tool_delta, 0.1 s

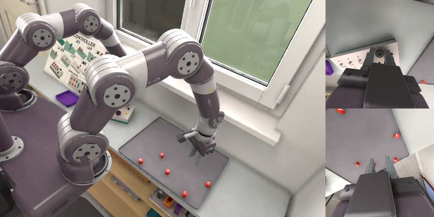R 212 647 518, 0 100 0, 49 0 -87, 32. L -108 705 888, 0 100 0, 78 0 -62, 32. Base. Camera 1507, 8 63 77, 99 -13 0

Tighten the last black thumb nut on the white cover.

R500500500 L499501501500500443500 B500500500
